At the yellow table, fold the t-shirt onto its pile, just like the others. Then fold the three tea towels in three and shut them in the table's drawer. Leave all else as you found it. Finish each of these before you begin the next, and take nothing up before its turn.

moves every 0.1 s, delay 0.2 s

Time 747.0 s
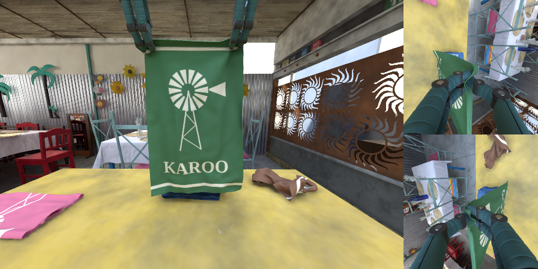C510 R522456346499581558501558419000t500495646i512499646m488503647e572408255 L464456345500581559499441581000t500500643i512496647m488496647e408440274 E500510

R500503500 L499503500
R500507500 L499507500
R500512499 L499511500
R500515498499500500500 L499515499499500500500
R501518496498500500500 L499519495498500500500
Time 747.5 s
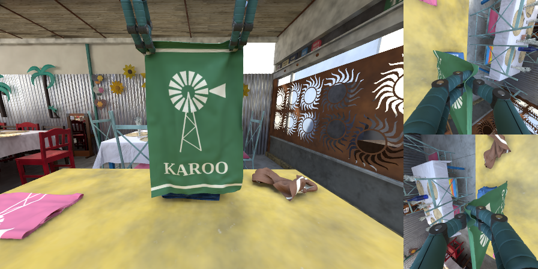C510 R522458346499581559500559419000t500495646i512499646m488503647e572408256 L464458345500581559499441581000t500500643i512496647m488496647e407442274 E500510

R501520492498501500500 L499520491498500500500
R501519485497501500500 L499518486497500500500
R500515480497500500500 L498514481497500500500
R500514479497500500500e510501497 L499514479497500500500e489501494
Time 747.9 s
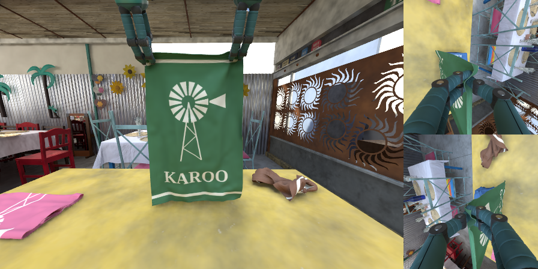C510 R522466343500583556500556417000t500495646i512499646m488503647e574409256 L464466343500582557500443582000t500500643i512496647m488496647e404445274 E500510

R500516480497500499500e510502499 L499516479497500500500
R501517481497500499500 L499517481497500500500
R501517481497500500500 L498517482497500500500
R500518481497500500500 L499518481497500500500
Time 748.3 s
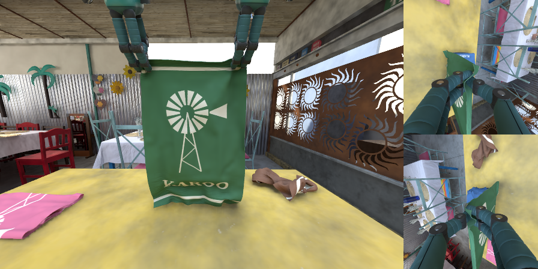C510 R522473335500585553501553415000t500495646i512499646m488503647e577409255 L464473334500585553500447585000t500500643i512496647m488496647e399446272 E500510

R500517481497500500500 L499517480497499501500
R501517481497501500500 L499517480497499501500
R501517481497501500500e505502500 L499517481497500500500
R501517481497500499500e508505503 L499517481497500500500
